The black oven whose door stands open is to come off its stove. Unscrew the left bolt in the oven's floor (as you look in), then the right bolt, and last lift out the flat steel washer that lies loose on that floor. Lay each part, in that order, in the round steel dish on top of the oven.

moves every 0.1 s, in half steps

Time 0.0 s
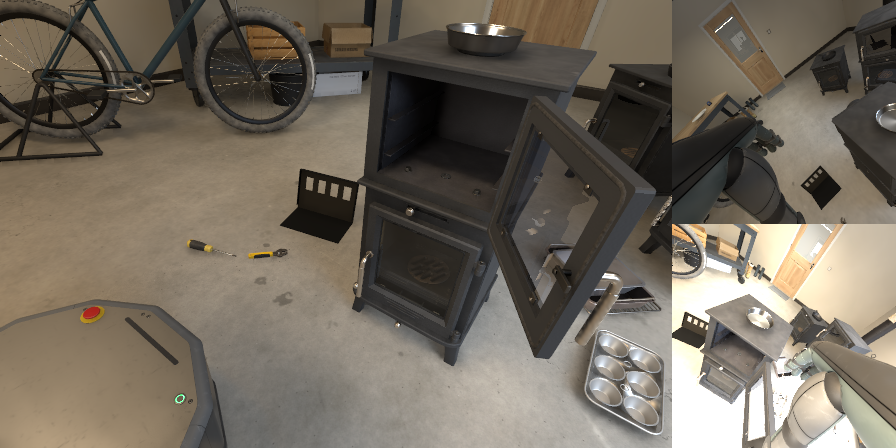C537 R550484343500600500560500580114t518487647i525624648m505625649r485625645l467623622e521428237 L475439479500600500440500420114t518513647i525376648m505376649r485375645l467377622e411451438

R496498499 L496498499
Lt508496502i500496499m500499500
Lt544469501i502482492m500489498r500496499l500499500
Lt568433484i504466480m500473495r498486495l497495497
R498496499 Lt558404460i506461471m500459486r496465483l492488492
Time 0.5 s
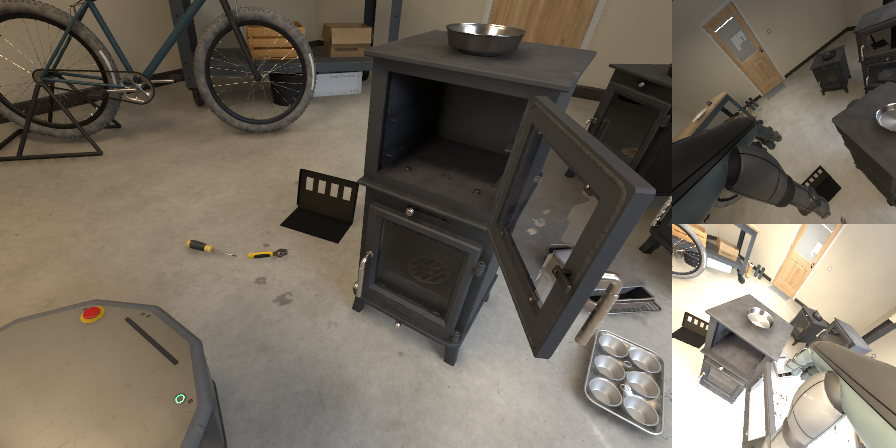C537 R550484343500600500560500580114t518487647i525624648m505625649r485625645l467623622e521429237 L475439479500600500440500420105t563483647i527358640m505362648r485369643l466376622e411451438

Lt511399444i505472477m500458476r495465480l488481484
Lt478428457i503486486m501477484r496473479l489481481
Lt478466480m501488489r498490491l495493493
L496498500t489491495i498504503m500496496l498497497
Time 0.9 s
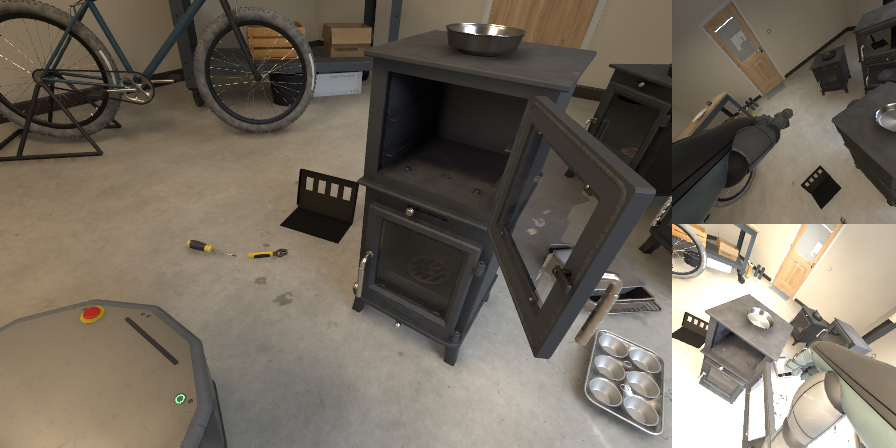C537 R550484343500600500560500580114t518487647i525624648m505625649r485625645l467623622e521429237 L475439479500600500440500420036t572380591i532331618m505323626r479332620l453355604e411451438

Lt497509508i491530524m499525517r500512510l500504503
Lt492526514i489569534m499590520r503565524l503530518
Lt480542513i492596524m502619478r507609495l513577510
Lt465551499i497578506m503588447r508599448l519590473
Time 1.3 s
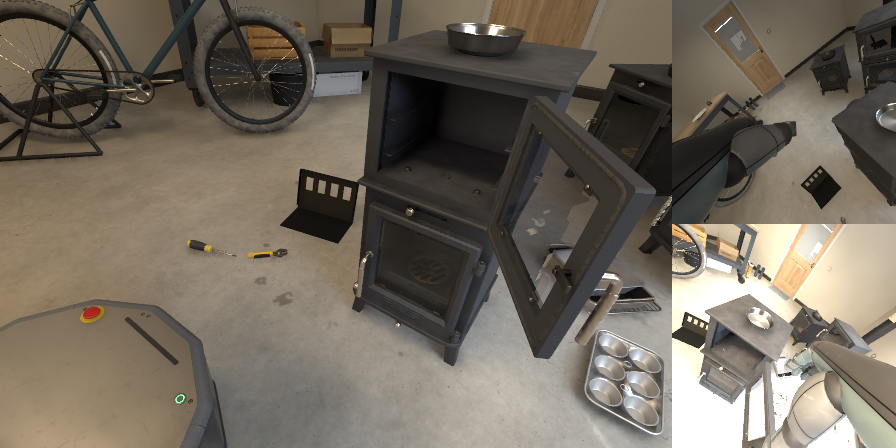C537 R550484343500600500560500580114t518487647i525624648m505625649r485625645l467623622e521428237 L475439479500600500440500420000t560404605i520399653m504413642r482401642l460394625e411451438

Lt468540491m503535452r506552441l514559448
Lt478526492m501506482l509518458
Lm500501496r501502491
Lt497502498m500501494r500499494l501500495
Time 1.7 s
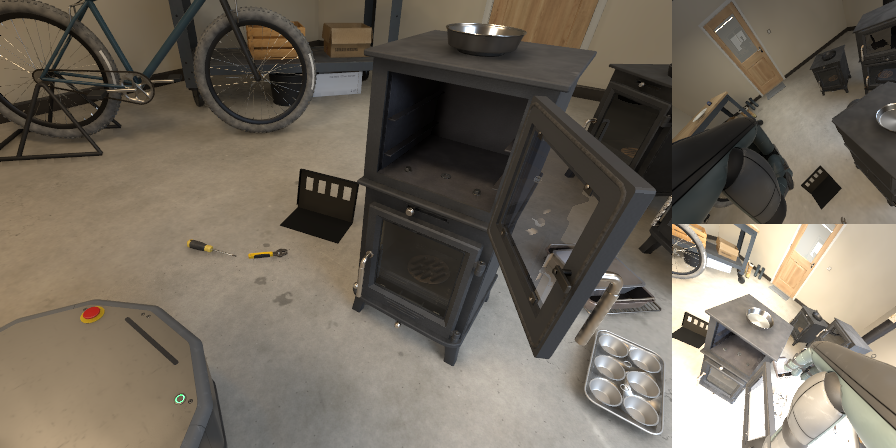C537 R550484343500600500560500580114t518487647i525624648m505625649r485625645l467623622e521428237 L475439479500600500440500420000t528446597i520440649m507448594r488454583l473454573e411451438

Rm500498500 Lt498502499i500503499l500500498
Ri497500500m500477498r500488501l500497501
Ri495500500m500448482r500451492l502474508 Lt498501499
Ri494500499m502436454r502430465l507437495
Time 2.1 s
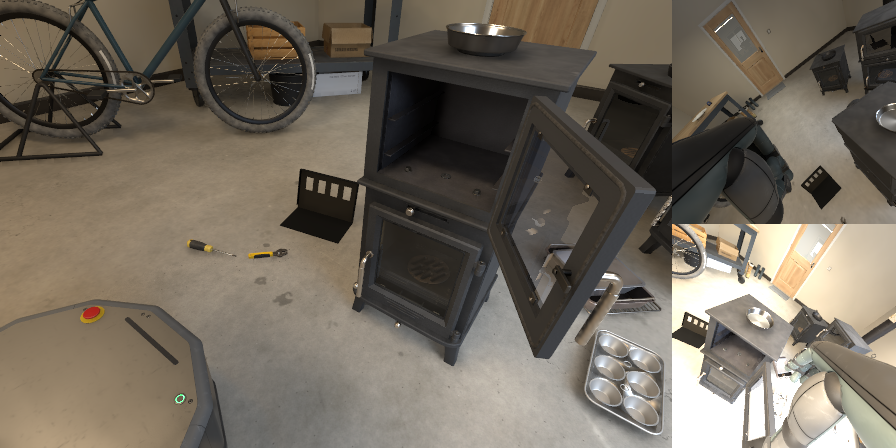C537 R550484343500600500560500580105t518487647i522624648m504597645r485605645l467615626e521428237 L475439479500600500440500420000t526447596i520443648m507448589r488452579l473454571e411451438

Rm503455450r503442437l509429462
Ri498502499m502482465r503474445l506455446
Rm501496486l501488458
Rm500499492l500500484
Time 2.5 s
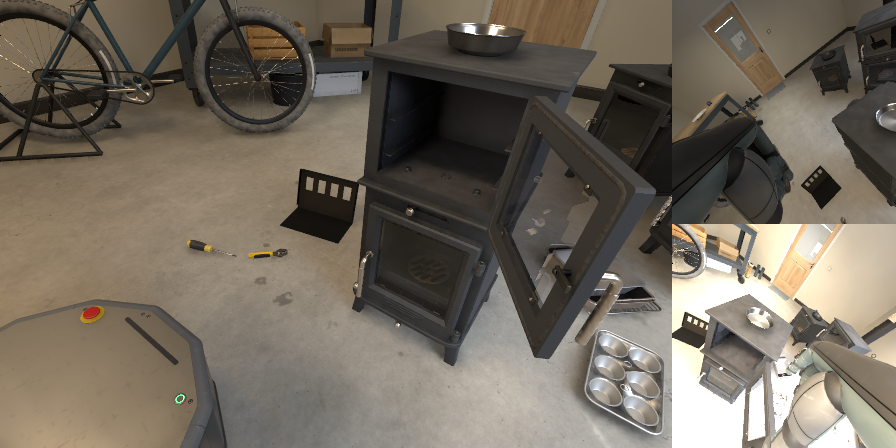C537 R550484343500600500560500580081t518487647i518621649m507552594r488548580l475545578e521428237 L475439479500600500440500420000t525447596i520443648m507448589r488452579l473454571e411451438

Ri499500500l500501493
R480498507503500503500t500503501i500496500l501501496 L490514509502500501500
R455498522508500512500t500507501i500493500m500500499 L483538523504498501500
R428498539514500518500t500510501i500491500 L469568542507498503500
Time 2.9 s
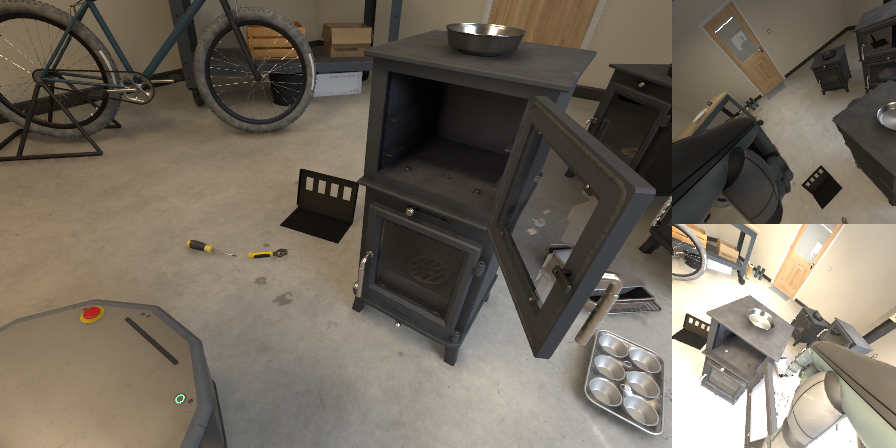C537 R548484345498600501560500580076t518490648i518616649m507552589r488548579l475546571e521430237 L475441480499600501441500420000t525447596i520443648m507448589r488452579l473454571e410453438

R409496549519500524500t500511500i500490500 L461592558509496504500
R400496556522500527500t500510500i500490500 L454608566511496504500
R395496556522500527500t500510500i500489498 L452616570513496505500
R395498556521500529500t500510500i500490492 L452618570513496505500
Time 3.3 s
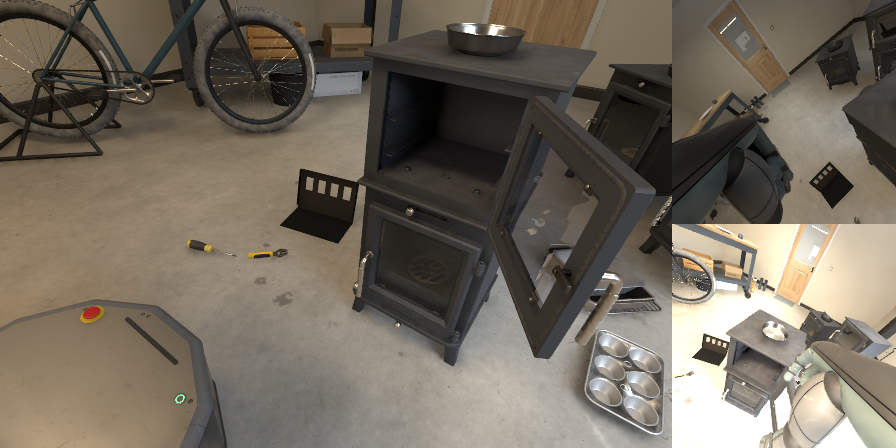C537 R533484353484598512560500580055t518504648i518602649m507552589r488548579l475546571e519440240 L468457490497600506442503419000t525447596i520443648m507448589r488452579l473454571e402464437

R395500556521500529500t500510495i500490486 L451618571515496506500
R404500551520500527500t500511488i501491483 L451618571515496506500
R417498543517500522500t500510484i501491489 L452618571516496504500
R441496531513498516500t501507486i502491495 L452618571514496503500
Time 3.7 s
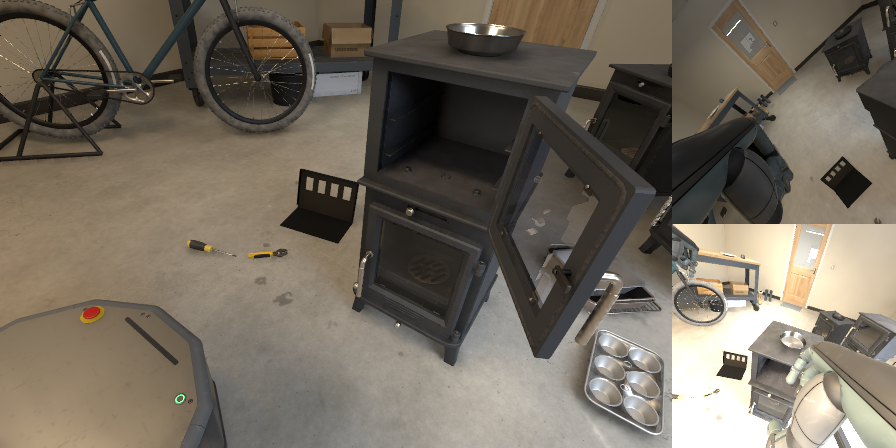C537 R517484362470593522560500580033t519519637i519588631m507552589r488548579l475546571e515455245 L461476502493599513444507418000t525447596i520443648m507448589r488452579l473454571e393474435

R466498517t501507491i501496499 L452618571514496503500
R485498507i501497500 L452618571513496505500
Ri500498500 L452618571513496505500
L451618571516496504500
